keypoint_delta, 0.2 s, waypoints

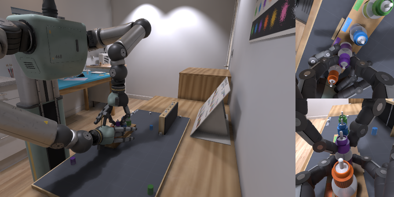R -135 376 712, 37 27 89, 92 0 -39, 21, tips 0 -21 144, 23 87 141, 0 18 146, -23 77 145. L -132 337 719, -4 100 -1, 100 4 5, 14, tips 0 16 144, 23 -98 133, 0 -16 146, -23 -97 134. Base. Camera 440, 1 29 96, 100 -2 0

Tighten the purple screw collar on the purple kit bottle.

R500500500514500494487500506t500526488i500502499m500461477r500501500 L500500500486499499514501501t500472485i500506505m500543472r500506504 B500500500
